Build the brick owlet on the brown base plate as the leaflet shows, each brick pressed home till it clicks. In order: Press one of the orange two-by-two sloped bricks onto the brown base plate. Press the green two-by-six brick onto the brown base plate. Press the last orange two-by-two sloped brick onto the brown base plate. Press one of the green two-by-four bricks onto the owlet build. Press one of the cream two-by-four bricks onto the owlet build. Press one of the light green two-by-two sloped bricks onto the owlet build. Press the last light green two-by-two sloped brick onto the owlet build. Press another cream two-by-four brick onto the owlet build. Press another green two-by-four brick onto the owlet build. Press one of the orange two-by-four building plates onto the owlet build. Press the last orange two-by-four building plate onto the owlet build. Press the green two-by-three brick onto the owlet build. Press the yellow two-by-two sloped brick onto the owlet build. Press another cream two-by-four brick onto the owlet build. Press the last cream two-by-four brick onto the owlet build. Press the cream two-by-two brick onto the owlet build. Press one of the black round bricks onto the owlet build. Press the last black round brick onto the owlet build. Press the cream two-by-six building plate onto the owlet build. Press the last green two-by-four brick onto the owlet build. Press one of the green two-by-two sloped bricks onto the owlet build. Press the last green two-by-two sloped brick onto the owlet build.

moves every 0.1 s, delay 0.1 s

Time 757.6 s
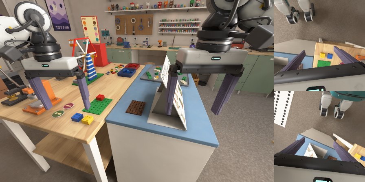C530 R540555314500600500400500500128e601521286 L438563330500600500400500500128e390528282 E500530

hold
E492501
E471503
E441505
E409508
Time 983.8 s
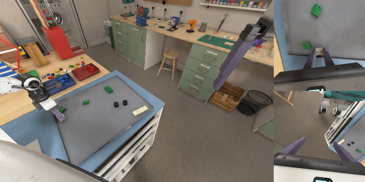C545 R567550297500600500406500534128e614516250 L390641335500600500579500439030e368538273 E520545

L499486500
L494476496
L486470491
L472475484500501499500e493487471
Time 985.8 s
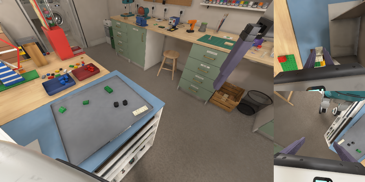C545 R567550297500600500406500534128e614516250 L319615281501600500572499430030e367524229 E520545

L466500469500502501500
L474503476e497514503
L483506485499501501500
L491506493
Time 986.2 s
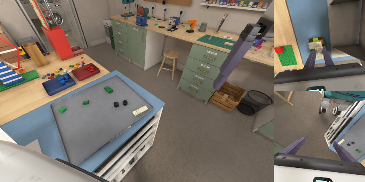C545 R567550297500600500406500534128e614516250 L303615267501600500570500428030e366529229 E520545

L497503498
L499501500
hold
hold
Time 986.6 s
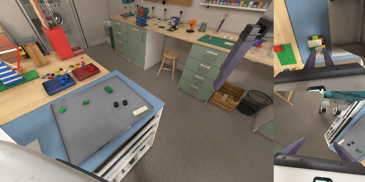C545 R567550297500600500406500534128e614516250 L302617266500600499569500428030e366531230 E520545

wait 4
L500502500
L499505500
L499505500501499500500
L500504500
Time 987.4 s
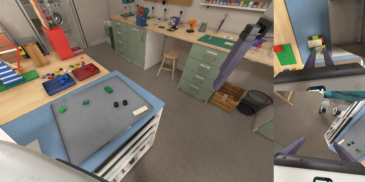C545 R567550297500600500406500534128e614516250 L302618266500600499570500428030e365532231 E520545

L500504499
L500506500
L500508500
L500510500
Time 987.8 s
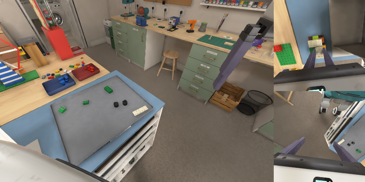C545 R566550297500600500406500534128e614516250 L301619266499600501570501429030e365533231 E520545

hold
hold
L500505500
L500501500
L501499500
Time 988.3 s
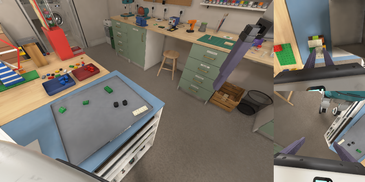C545 R567550297500600500406500534128e614516250 L301619266500600500570501429030e365533231 E520545

L501498500
hold
hold
L500501499
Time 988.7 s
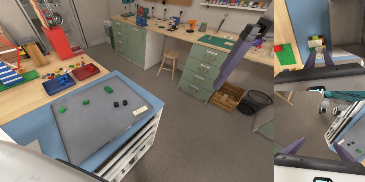C545 R567550297500600500406500534128e614516250 L302618266500600500570501429030e366532230 E520545

L500503499
L500504500
L500506501
L500508501
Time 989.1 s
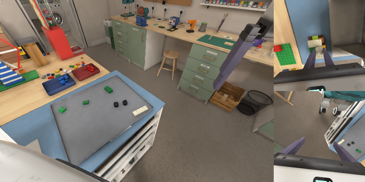C545 R567550297500600500406500534128e614516250 L302619266499600500570501429030e365532230 E520545

L500510501499500499500
hold
hold
L500505501
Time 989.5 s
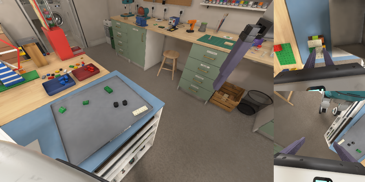C545 R566550297500600500406500534128e614516250 L301619266499600500571501429030e365532231 E520545

L500501501
L500499501
L500498501
hold
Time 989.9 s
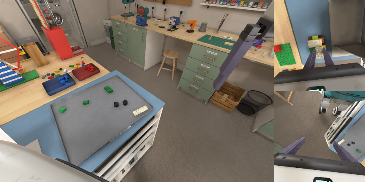C545 R567550297500600500406500534128e614516250 L302618266500600500570500429030e366532231 E520545

L499499500
L499502500
L500503500
L500504500
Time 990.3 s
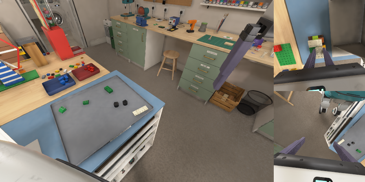C545 R567550297500600500406500534128e614516250 L302619266500600500570500429030e365532231 E520545

L500505500
L500507500
L500509500
hold
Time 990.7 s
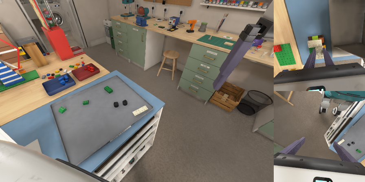C545 R567550297500600500406500534128e614516250 L301620266500600500570500429030e365533231 E520545

hold
L500503500
L500500500500500500514
L500500500500500500512
hold
